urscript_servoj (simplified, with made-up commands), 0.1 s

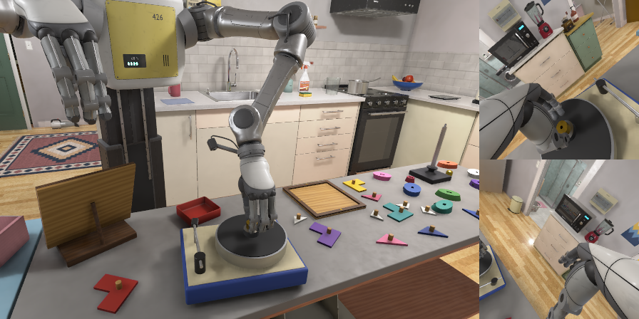R joints 56 77 -35 110 -111 79 -136, 608 -320 423, 0 0 -100, 100 0 0, 104, tips 9 -10 133, 25 112 135, 7 113 135, -11 113 131. L joints 88 28 -125 96 21 -38 114, 654 -21 126, 1 1 -100, -91 40 0, 34, tips 14 -25 134, 25 -76 135, 7 -76 135, -11 -76 132. Torso joints 848. Camera 1049 -419 504, -69 62 -37, 66 75 3
right: servoj([0.9708, 1.3480, -0.6166, 1.9179, -1.9416, 1.3763, -2.3807])
right: rq_move(0)
right: set_thumb([0.009, -0.010, 0.133])
right: set_index([0.025, 0.112, 0.135])
right: set_middle([0.007, 0.113, 0.135])
right: set_ring([-0.011, 0.113, 0.131])
left: servoj([1.5349, 0.4925, -2.1749, 1.6702, 0.3747, -0.6594, 1.9930])
left: rq_move(171)
left: set_thumb([0.014, -0.025, 0.134])
left: set_index([0.025, -0.076, 0.135])
left: set_middle([0.007, -0.076, 0.135])
left: set_ring([-0.011, -0.076, 0.132])
set_torso([0.848])

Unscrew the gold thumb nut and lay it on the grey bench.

right: servoj([0.9703, 1.3483, -0.6167, 1.9170, -1.9416, 1.3759, -2.3819])
left: servoj([1.4994, 0.5543, -2.1683, 1.5412, 0.1971, -0.2178, 1.7016])
left: set_thumb([0.014, -0.026, 0.134])
left: set_middle([0.007, -0.076, 0.134])
left: set_ring([-0.011, -0.075, 0.132])
